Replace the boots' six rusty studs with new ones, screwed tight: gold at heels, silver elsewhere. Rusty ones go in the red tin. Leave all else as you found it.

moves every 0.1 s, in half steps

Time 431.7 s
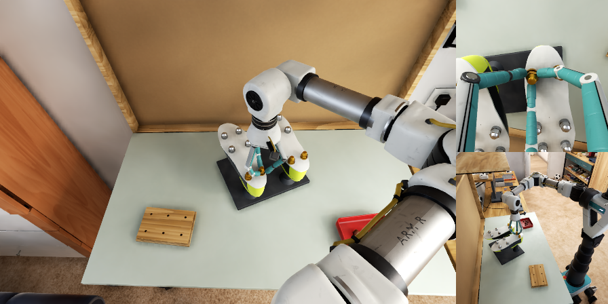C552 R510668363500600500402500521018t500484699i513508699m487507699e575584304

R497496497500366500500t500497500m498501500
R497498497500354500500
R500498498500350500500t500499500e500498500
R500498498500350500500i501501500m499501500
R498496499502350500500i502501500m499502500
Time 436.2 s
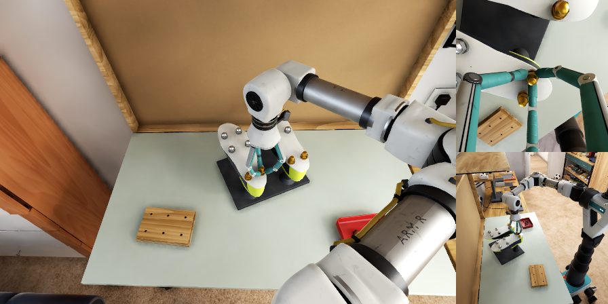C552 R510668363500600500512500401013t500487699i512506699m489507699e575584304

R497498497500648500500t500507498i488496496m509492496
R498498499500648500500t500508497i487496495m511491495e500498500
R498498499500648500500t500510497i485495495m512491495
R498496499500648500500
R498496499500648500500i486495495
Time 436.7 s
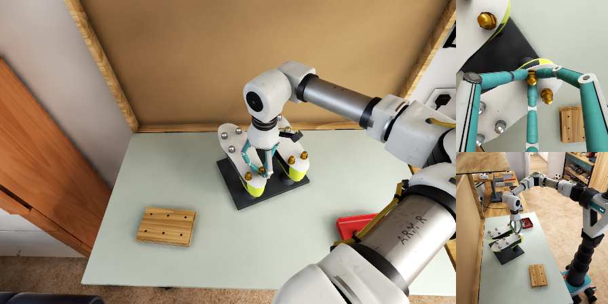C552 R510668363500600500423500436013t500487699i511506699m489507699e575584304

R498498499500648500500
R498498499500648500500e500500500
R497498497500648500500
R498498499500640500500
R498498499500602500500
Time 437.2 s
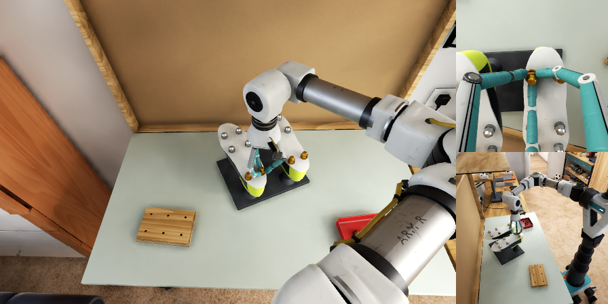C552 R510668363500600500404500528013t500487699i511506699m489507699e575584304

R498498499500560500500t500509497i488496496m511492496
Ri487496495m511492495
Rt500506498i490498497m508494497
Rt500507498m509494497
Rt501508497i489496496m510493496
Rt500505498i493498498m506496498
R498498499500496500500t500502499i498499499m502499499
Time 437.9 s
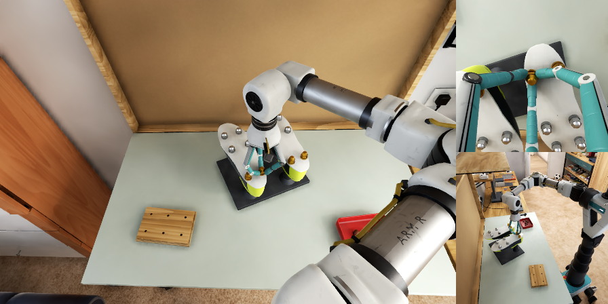C552 R510668363500600500410500544013t500487699i511506699m489507699e575584304

R498498499500490500500t500499500i501500500m499500500
R498498499500478500500t500499500i501501500m499501500
R500498498500460500500t500498500i501501500m498501500
R499498496500424500500t500498500i502502500
R499496496500390500500t500497500i502502500m497502500e505494495
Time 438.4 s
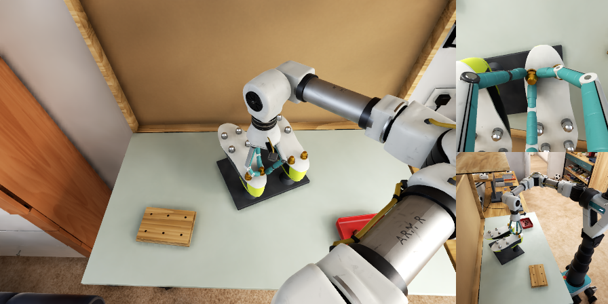C552 R510668363500600500403500526018t500484699i513507699m487508699e575584304

R499496496500364500500
R498496499500352500500i502501500m498501500
R498498499500348500500
R498498499500346500500
R499498496502346500500
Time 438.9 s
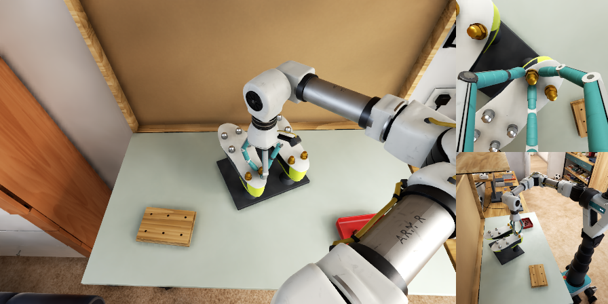C552 R510668363500600499423499436024t500481699i516509699m484509699e575584304

R499496496502346500500e501498498
R499498496502346500500
R498496499500346500500
R497498497500346500500
R497498497500346500500m499501500
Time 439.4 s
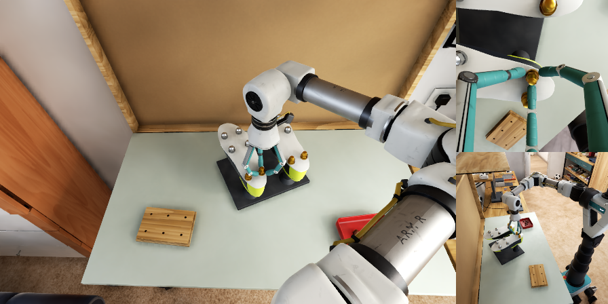C552 R510668363500600500516500401024t500481699i516509699m484509699e575584304

R499498496500346500500e500498500
R500498498500346500500
R498496499500346500500
R498496499500346500500
R498496499500346500500
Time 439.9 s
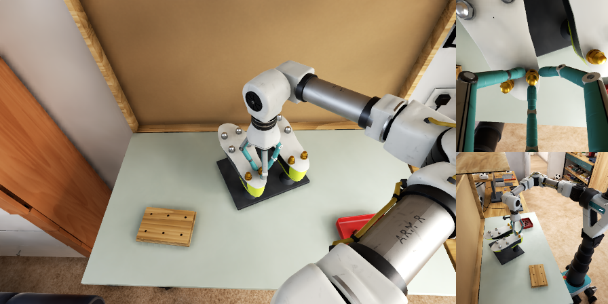C552 R510668363500600500593500464025t500481699i516509699m483509699e575584304

R500496498500346500500e505496495
R499498496500346500500
R499498496500346500500
R497498497500346500500
R498498499500344500500
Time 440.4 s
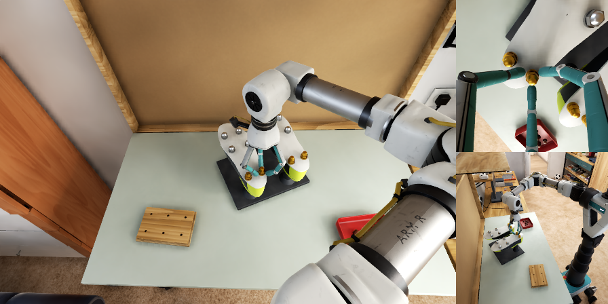C552 R510668363500600500579500562025t500481699i516509699m483509699e575584304

R498498499500344500500
R500498498500350500500t500502500i498499500m502499500e505498495
R500496498500376500500t500504500i496498500m504498500
R498496499500408500500
R497498497500442500500t500504500i496498500m504498500
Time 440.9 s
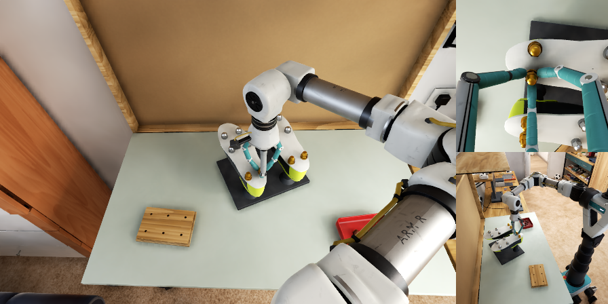C552 R510668363500600500498500600018t500485699i513507699m486508699e575583304

R497498497500468500500t500504500i496498500m504498500
R500498498500492500500t500499500m504498500
R500496498500514500500t500502499i498498499m503498499
R500498498500556500500t500506498i493495497m508495497
R497498497500598500500t500511496i488493494m513493494
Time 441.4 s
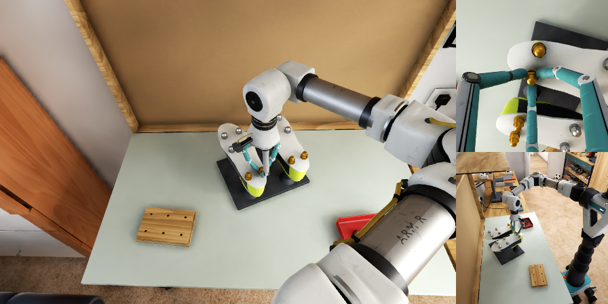C552 R510668363500600500494500600015t500486699i512506699m488507700e575584304

R497498497500628500500t500511496i486493494m513492494
R497498497500642500500e500498500
R498498499500648500500m509491496
R498496499500650500500
R497498497500652500500
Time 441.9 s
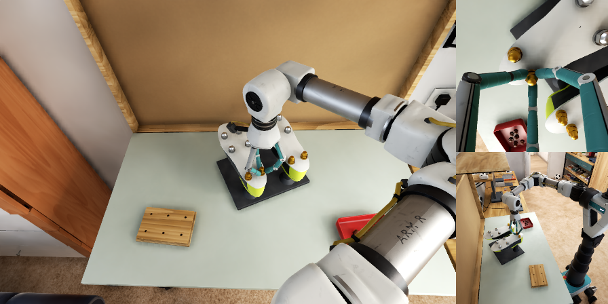C552 R510668363500600500575500566012t500487698i511506699m490507699e575584304

R497498497500652500500
R497498497500650500500e505500495
R497498497500650500500t500509497m511489495
R497498497502650500500
R497498497500652500500i487495496
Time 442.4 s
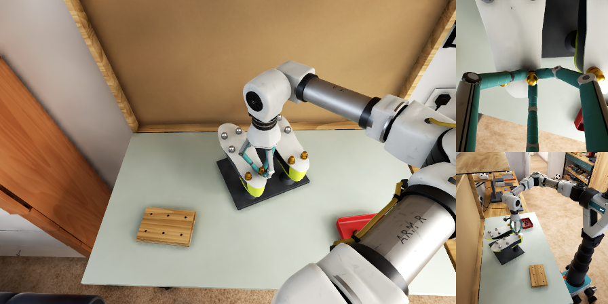C552 R510668363500600500596500471012t500487698i511505698m490507699e575584304

R497498497500652500500e505498495
R498498499500652500500
R498498499500650500500
R497498497500650500500
R498498499500650500500i485495494m510489495
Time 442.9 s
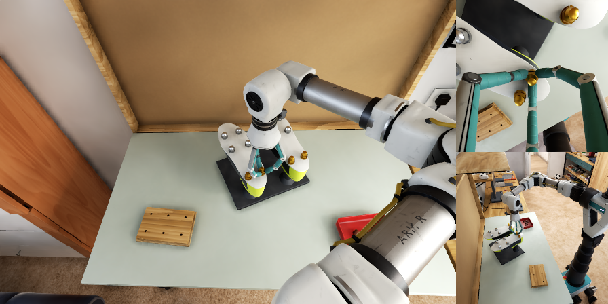C552 R510668363500600500526500403013t500487698i511505699m489507699e575584304

R498498499500650500500e500498500
R498498499500652500500i486497495
R498498499500652500500
R498498499500652500500
R498498499500650500500
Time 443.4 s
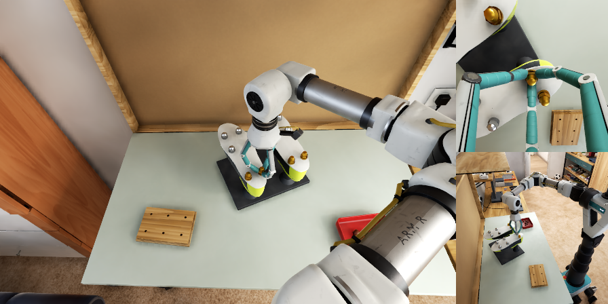C552 R510668363500600500431499427013t500487698i511506698m489506699e575584304

R498498499500650500500
R498498499500650500500e501500498
R498498499500652498500
R498498499500644498500
R498498499500606500500i487494496
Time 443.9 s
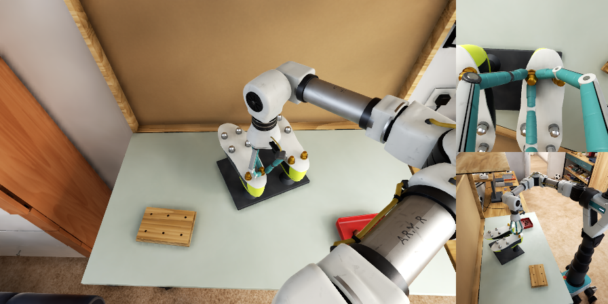C552 R510668363500600500402500519013t500487699i510506698m488505698e575584304

R498498499500562500500
Rm512492496
hold
hold
hold
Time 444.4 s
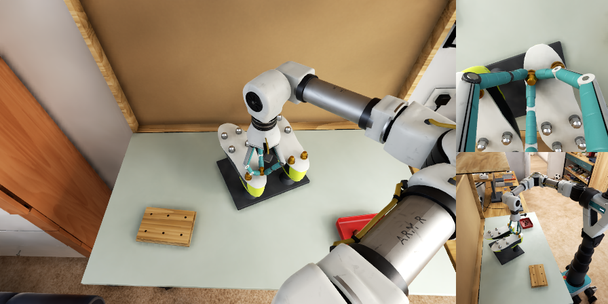C552 R510668363500600500411500545013t500487699i510506699m488505699e575584304

R500498498500496500500t500508498i491496497m510495497
R500498498500490500500t500503499i497499499m503498499
R500498498500478500500t500499500i501500500m499500500
R500498498500460500500t500499500i501501500m499500500
R498498499502428500500t500498500i501501500m498501500e500496500
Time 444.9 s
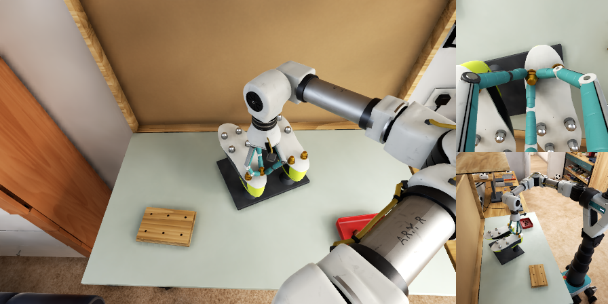C552 R510668363500600500405500532016t500485699i512507699m486505699e575584304

R498498499502396500500t500498500i502501500
R498498499502374500500t500498500m498501500
R499498496500364500500m499501500
R499498496500360500500
R499498496500358500500t500501500e501500498
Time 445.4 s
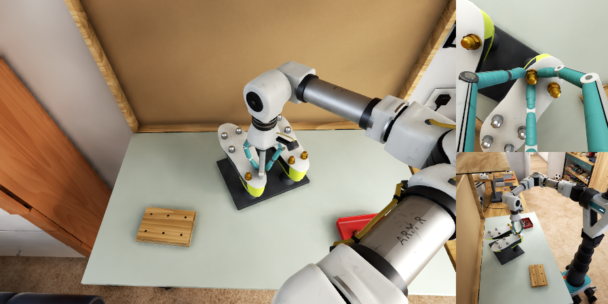C552 R510668363500600500413500451021t500483699i514508699m484507699e575584303

R499498496500358500500t500500499i501501500m499501500
R498498499500358500500t500499500i502501500m499502500
R497498497502358500500
R498498499502356500500t500498501e500498500
R498496499502356500500i501500500m500501500
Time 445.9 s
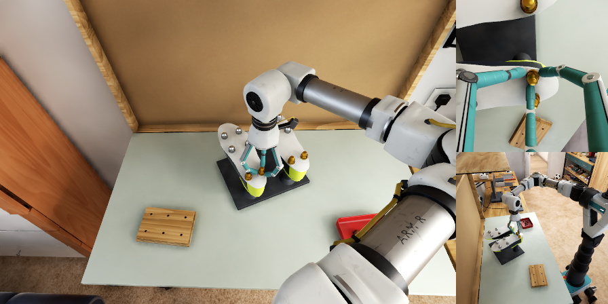C552 R510668363500600500490500400023t500481699i516509699m484506699e575584304

R499496496500356500500m500503501
R499498496500358500500m499503501
R499498496500358500500
R499498496502358500500e501498498
R497496497502358500500
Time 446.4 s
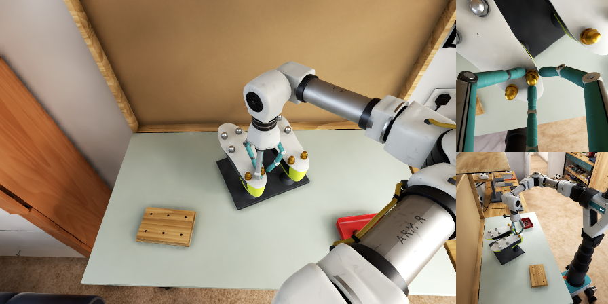C552 R510669363500600500576500435025t500481699i516509699m484510700e575584304

R498496499502358500500
R498498499500358500500
R500498498500358500500
R500498498500362500500t500502500i498499500m502498500
R499496496500384500500t500504500i496498500m504497500e500498500
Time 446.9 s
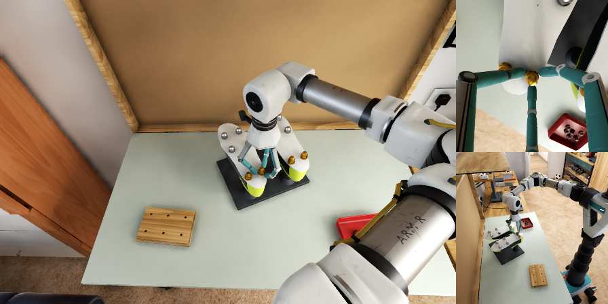C552 R510669363500600500597500524023t500482699i515509699m484509700e575584304

R498496499500412500500t500504500m504497500
R498496499500444500500t500504500i496498500m505498500
R498498499500468500500t500504500i496498500m505498500
R498498499500490500500t500505500m501500500
R498498499500514500500t500503499i496497499m506498498
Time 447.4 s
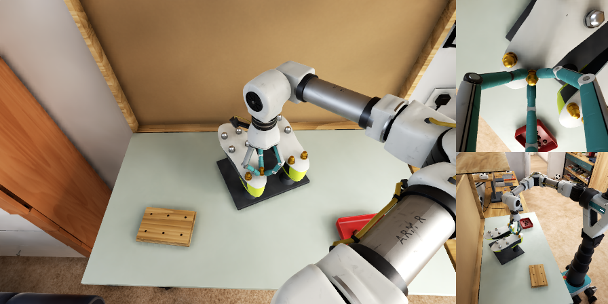C552 R510668363500600500585500553015t500487700i512508700m487507700e575584304

R498498499500554500500t500506497i492494496m511495495
R500498498500592500500i492494496
R500498498502622500500t500506498i491495496m511494496
R498498499502634500500m509494496e501500498
R497498497500640500500i490497497m509493497
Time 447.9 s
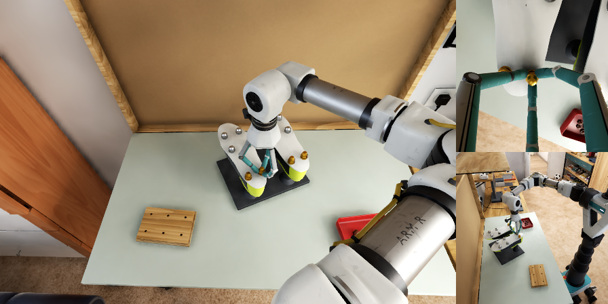C552 R510668363500600500600500490012t500487699i511504698m489507699e575584304

R498498499500642500500t500507498i491499498m510492496
R500500498500642500500t500506498i491500498m508492497
R499500496500642500500e501500498
R497500497500642500500i490499497m510492496
R497500497500642500500t500507497i487499496m511491495
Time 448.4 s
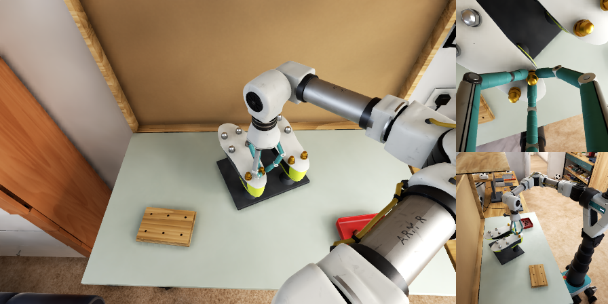C552 R510668363500600500550500413013t500487699i512506699m488507699e575584304

R497500497500642500500t500509497i486497496m512490495
R497498497500636500500i485496495m513490495
R497498497500600500500i485497495
R497500497500558500500i486498496
Rt500510497m510491496
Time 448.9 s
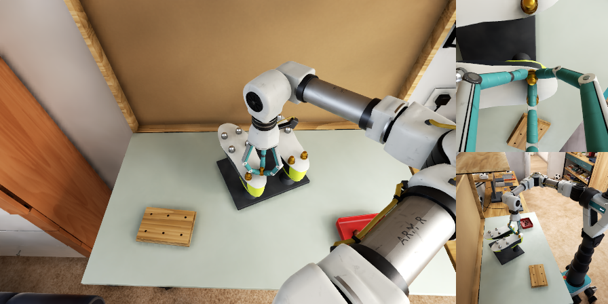C552 R510668363500600500481500402012t500487699i511506699m490506699e575584304

R498500499500508500500e500494500
hold
Rm509489495
hold
hold
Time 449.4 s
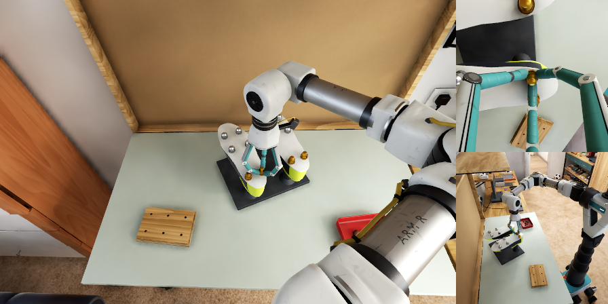C552 R510668363500600500479500402012t500487699i511506699m490506698e575583304

R498500499500520500500t500512496i483494494m511487495
R498500499502540500500t500516494i479492492m515485493
R498500499502558500500m516484492
R496500499502566500500m516483492
R496500499500568500500i479492492m515482492
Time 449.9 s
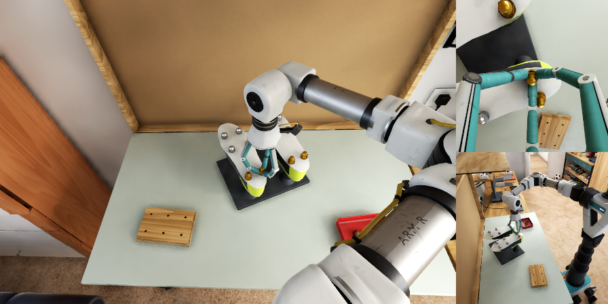C552 R510668363500600500451500413011t500487699i511506699m491507698e575584303

R498500499500568500500
R498500499500568500500
R498500499500570500500
R498500499500570500500i477495492m514481492
R500500498500570500500i477497492m513480492
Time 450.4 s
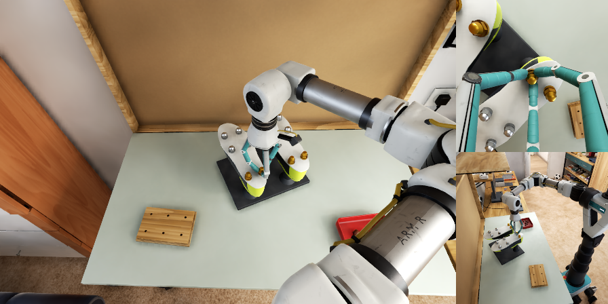C552 R510668363500600500417499444012t500487699i512503698m491508698e575584304

R499500496500570500500e501498498
R499500496500566500500i475499491m511479492
R499500496500550498500
Rt501517494i474499491m510477493
R499500496
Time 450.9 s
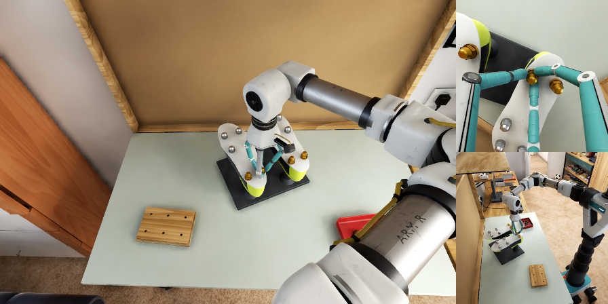C552 R510668363500600500403500475013t500487699i513502699m493509698e575584304

Rt501517493i472501491m510476492
R499500496500502500500
Rt501517494i471503491
R499500496500500500500t501513496i482496494m511488495
R499500496500492500500t500504499i493501499m503494499
R499500496500480500500t500499500i501500500m499500500
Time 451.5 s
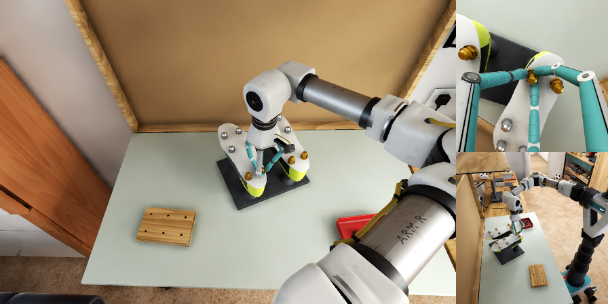C552 R510668363500600500403500475014t500486699i514502699m493509698e575584304

R499500494500470500500i501501500m498500500
R499500496500462500500t500498500i501501500m498500500
R499496496500464500500t500498500i502502500m498500500
R500492498500472500500t500498500m498501500
R498484499502482500500
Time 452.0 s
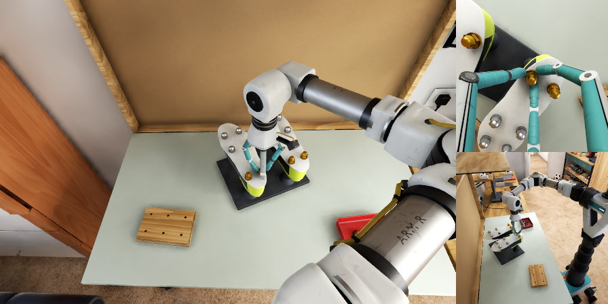C552 R510668363500600499410499456020t500483699i516504699m490510699e575584304

R498474499t500501500
R497452497t500499500i500503500m496500500
R497428497t500497500i502505500m494500500
R499404496t500491501i506508501m489503501
R498390499t500487501i510508501m487505501
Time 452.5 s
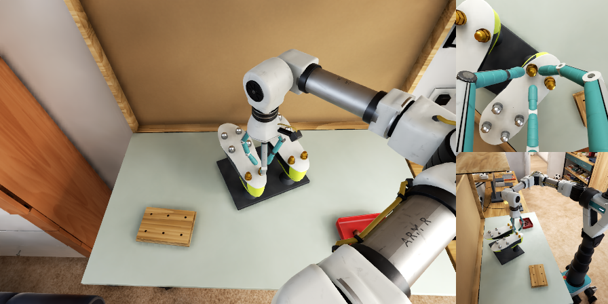C552 R510659363500600500412500452029t500479699i519509699m483511699e576582303

R498398499
R497418497i505504500e498474499
R499450496
hold
hold
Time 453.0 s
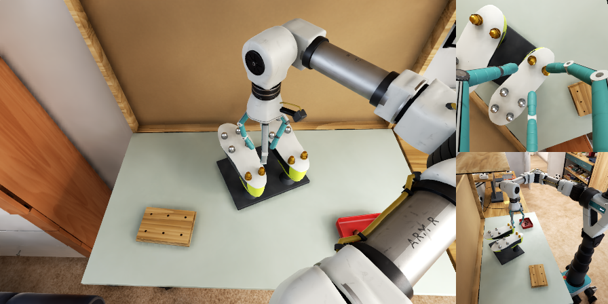C552 R510645363500600500412500452050t500469700i527516700m473516699e576578303

hold
hold
hold
hold
hold
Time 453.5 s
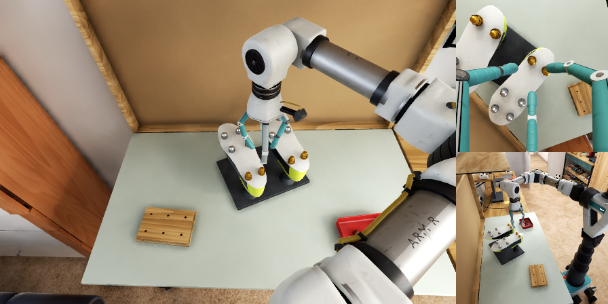C552 R510644363500600500412500452050t500469700i527516700m473516699e576577303

hold
hold
hold
hold
hold
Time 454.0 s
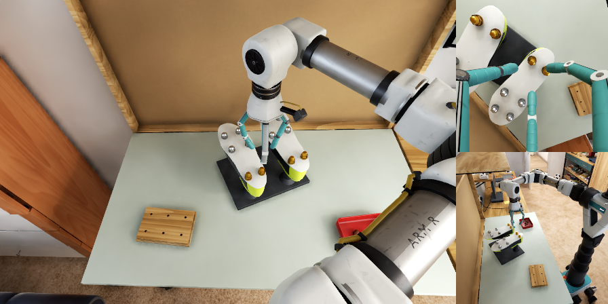C552 R510644363500600500412500452050t500469700i527516700m473516699e576577303

done
